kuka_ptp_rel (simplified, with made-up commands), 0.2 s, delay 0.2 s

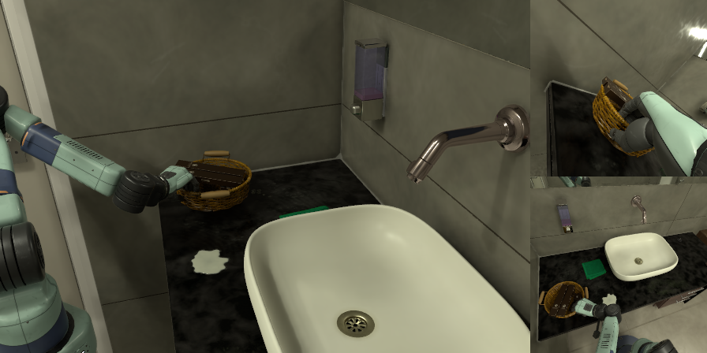R joints 38 -60 99 136 146 74 -112, 60 475 76, -5 50 -86, -7 86 50, 0, tips 17 40 123, 20 58 125, 3 50 125, -12 50 122, -27 52 109. Camera 829 -441 729, -44 77 -46, 88 47 -5

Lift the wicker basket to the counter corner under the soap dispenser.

PTP_REL {A1 -0.03, A2 -0.05, A3 0.07, A4 -0.01, A5 0.10, A6 -0.04, A7 0.00}
GRIP(0.6)
